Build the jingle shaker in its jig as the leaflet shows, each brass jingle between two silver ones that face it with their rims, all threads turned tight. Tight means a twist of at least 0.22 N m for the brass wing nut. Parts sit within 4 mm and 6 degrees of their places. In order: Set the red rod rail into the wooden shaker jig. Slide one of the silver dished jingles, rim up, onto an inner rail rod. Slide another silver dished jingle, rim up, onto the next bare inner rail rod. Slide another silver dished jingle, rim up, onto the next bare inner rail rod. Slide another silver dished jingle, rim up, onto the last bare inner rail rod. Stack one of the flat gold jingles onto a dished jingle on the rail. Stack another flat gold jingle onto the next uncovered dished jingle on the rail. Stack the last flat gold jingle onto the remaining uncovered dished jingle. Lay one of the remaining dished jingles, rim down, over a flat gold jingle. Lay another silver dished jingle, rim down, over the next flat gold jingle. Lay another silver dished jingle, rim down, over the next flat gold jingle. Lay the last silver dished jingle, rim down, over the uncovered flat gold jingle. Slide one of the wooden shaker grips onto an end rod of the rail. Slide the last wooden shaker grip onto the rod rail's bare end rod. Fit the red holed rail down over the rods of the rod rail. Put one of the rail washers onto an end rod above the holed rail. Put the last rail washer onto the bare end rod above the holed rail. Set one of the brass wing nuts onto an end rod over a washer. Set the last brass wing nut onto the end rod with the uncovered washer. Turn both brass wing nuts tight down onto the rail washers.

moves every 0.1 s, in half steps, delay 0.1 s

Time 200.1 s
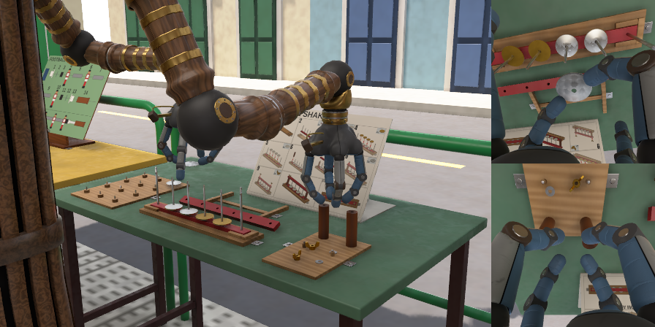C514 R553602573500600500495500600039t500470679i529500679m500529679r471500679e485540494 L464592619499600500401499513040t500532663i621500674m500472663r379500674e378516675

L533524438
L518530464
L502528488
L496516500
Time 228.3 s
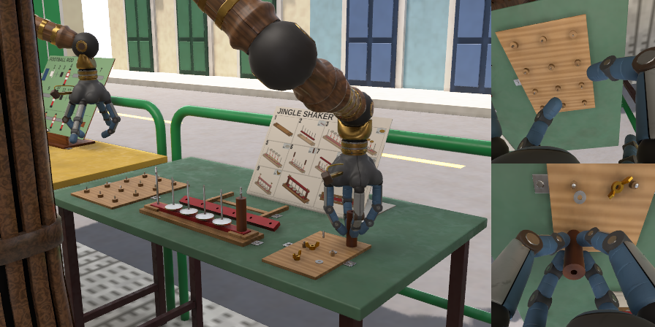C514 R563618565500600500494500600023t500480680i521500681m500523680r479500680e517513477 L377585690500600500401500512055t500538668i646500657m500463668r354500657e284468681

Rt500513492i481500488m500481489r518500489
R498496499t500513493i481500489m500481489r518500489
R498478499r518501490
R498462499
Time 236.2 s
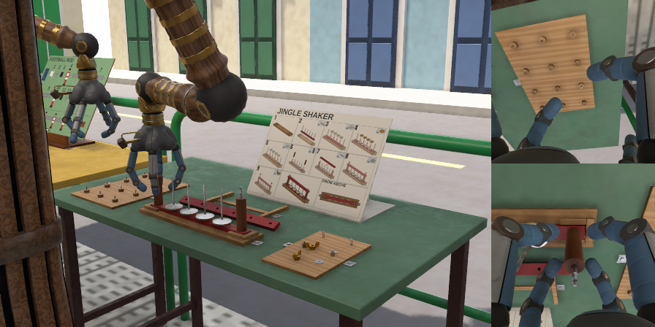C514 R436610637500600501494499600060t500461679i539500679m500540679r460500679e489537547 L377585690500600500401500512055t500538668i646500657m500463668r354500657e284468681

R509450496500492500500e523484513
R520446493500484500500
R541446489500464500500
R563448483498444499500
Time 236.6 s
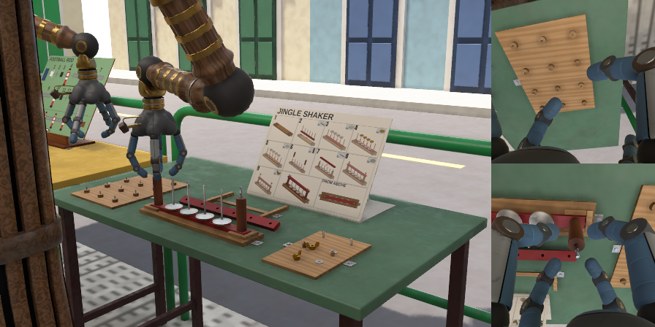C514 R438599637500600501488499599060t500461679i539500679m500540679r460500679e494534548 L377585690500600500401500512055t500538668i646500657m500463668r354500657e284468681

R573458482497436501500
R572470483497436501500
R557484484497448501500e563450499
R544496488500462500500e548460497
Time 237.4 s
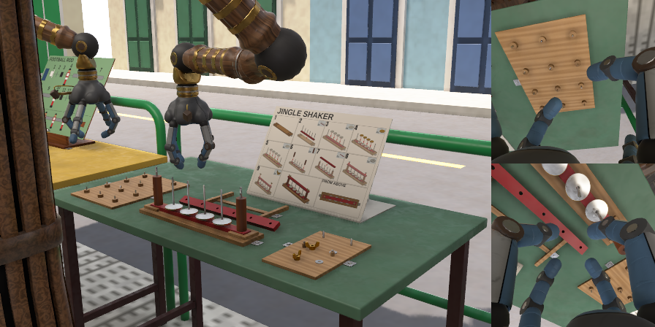C514 R463593631500600500420500559060t500461679i540500679m500540679r460500679e522514545 L377585690500600500401500512055t500538668i646500657m500463668r354500657e284468680

R575568481500434500500
R573566482500436500500
R560554484500446500500
R544538488500460500500
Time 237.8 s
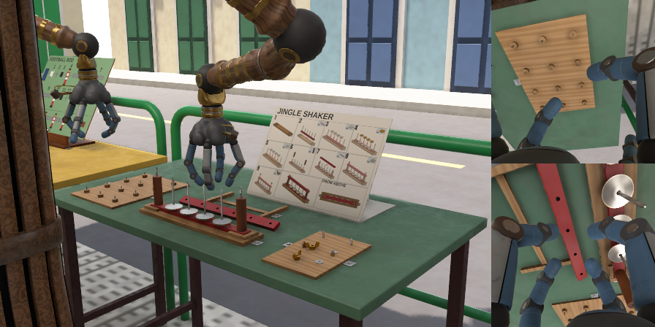C514 R479608628500600500401500513060t500461679i540500679m500540679r460500679e530506542 L378585690500600500401500512055t500538668i646500657m500463668r354500657e284468680

R523520492500478500500
hold
hold
hold
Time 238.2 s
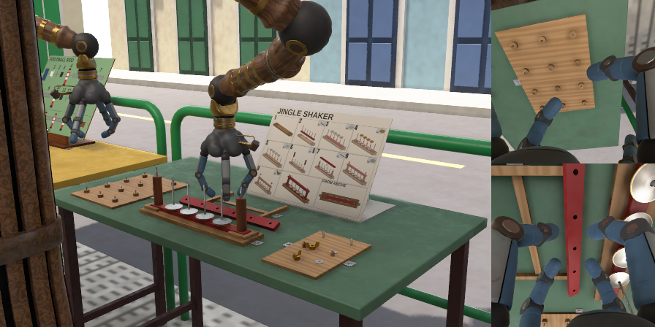C514 R486613627500600500400500494060t500461679i540500679m500540679r460500679e532503542 L377585690500600500401500512055t500538668i646500657m500463668r354500657e284468680

hold
hold
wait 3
R498522496
R497546498
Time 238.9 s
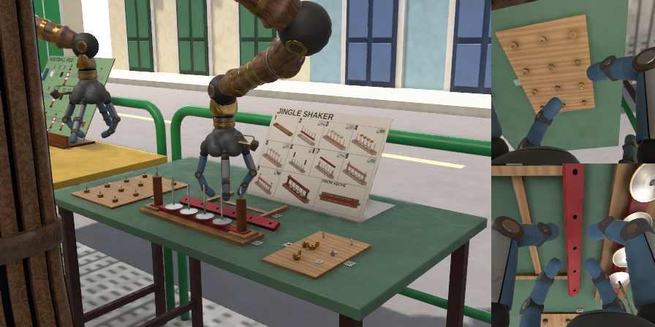C514 R485614627500600500400500494060t500461679i540500679m500540679r460500679e532503542 L377585690500600500401500512055t500538668i646500657m500463668r354500657e284468680

R498552499
R501544498
R499536497
R501526498
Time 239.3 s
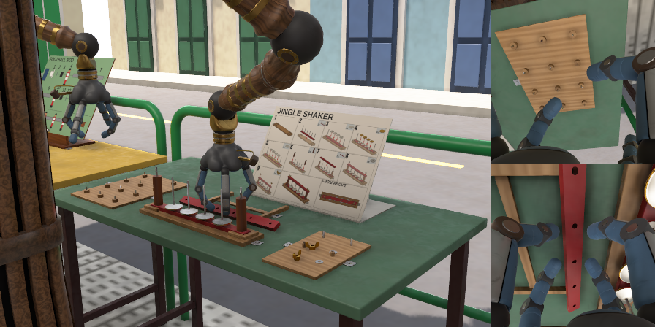C514 R485625627500600499400500494060t500461679i540500679m500540679r460500679e528507543 L377585690500600500401500512055t500538668i646500657m500463668r354500657e284468680

R501514498
R500504496
R497498494
R493498492
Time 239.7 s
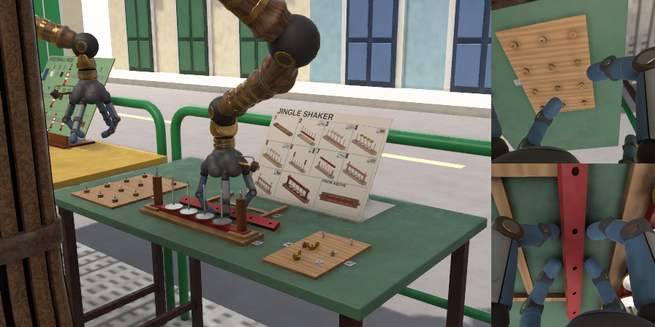C514 R485627627500600500400500494060t500461679i539500679m500540679r460500679e527509544 L377585690500600500401500512055t500538668i646500657m500463668r354500657e284468680

R493500489
R494500490
R495498493
R498498496
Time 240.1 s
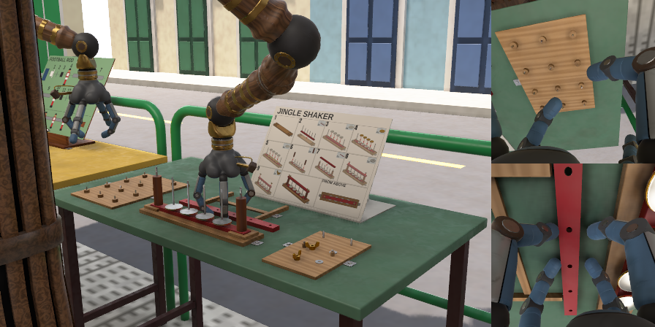C514 R484627625500600500400500494060t500460679i539500679m500540679r460500679e527510543 L377585690500600500401500512055t500538668i646500657m500463668r354500657e284468680

R502500501
R505502503
hold
hold
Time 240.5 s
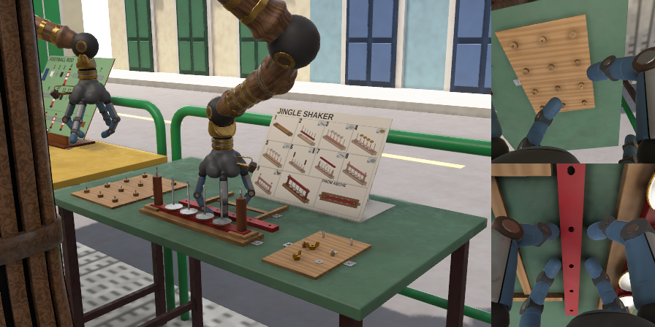C514 R484627626500600500400500494060t500461679i540501679m500540679r460500679e526510543 L377585690500600500401500512055t500538668i646500657m500463668r354500657e284468680

Ri500499500
hold
Rt500503500i497499500m500497500r502500500
Rt500508500i491499500m500492500r508500500
Rt500512500i488500500m500488500r511500500
Rt500511500i488500500m500488500r512500500
Rt500501499i498500499m500498499r501500499
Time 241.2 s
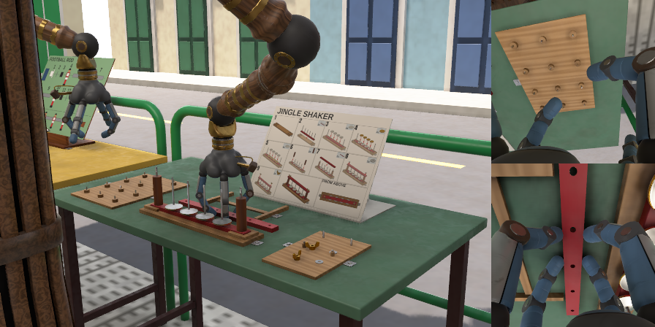C514 R484627626500600500400500494043t500469679i532500679m500532679r468500679e527509543 L377585690500600500401500512055t500538668i646500657m500463668r354500657e284468680

Rt500503496i494499495m500495495r504500496
Rt500507495i488499493m499490493r509501494
Rt500508496i488499494m499490495r510501495
Ri490498495r509502496
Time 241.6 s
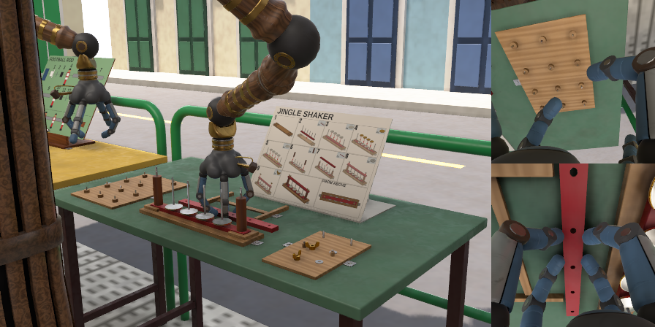C514 R484628626500600500400500494040t500470678i529502677m501529677r470499677e526510543 L377585690500600500401500512055t500538668i646500657m500463668r354500657e284468680

R499498497i491496496m498492497r508503497
Rm497493497
Ri491495496
hold
R499496497
R499482497i491494496m496493497r507504497
R501466498e514482503
R500454496e520476502
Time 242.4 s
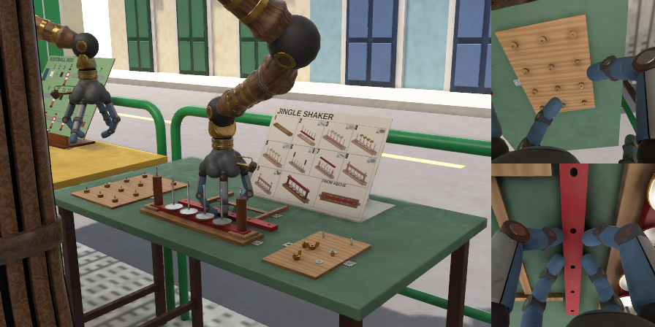C514 R484627626500600500400500494039t500470678i529502677m502529677r471498677e527509543 L377585690500600500401500512055t500538668i646500657m500463668r354500657e284468680

R493442492i491493496
R480424482
R468410470
R463404465t500508496i491492495m495493497r508505496
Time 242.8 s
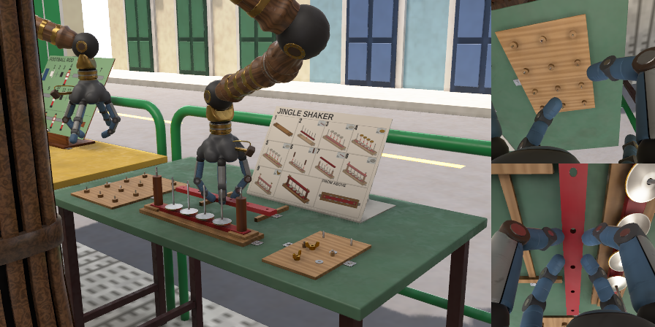C514 R482614624500600500400500494039t500470678i529501677m502528677r471498677e532504541 L377585690500600500401500512055t500538668i646500657m500463668r354500657e284468680

R459404463
R459408463
R459418463i491491496
R459450463
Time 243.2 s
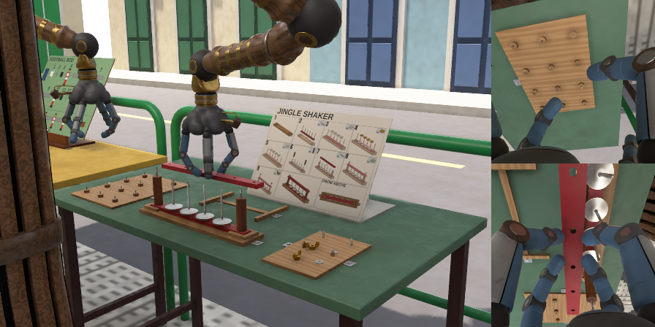C514 R474594617500600501400500495039t500470677i529501677m502529677r471499677e537498537 L377585690500600500401500512055t500538668i646500657m500463668r354500657e284468680

R461486464499498502500
R475512474
R491520488m494494497r507506496
R499514495
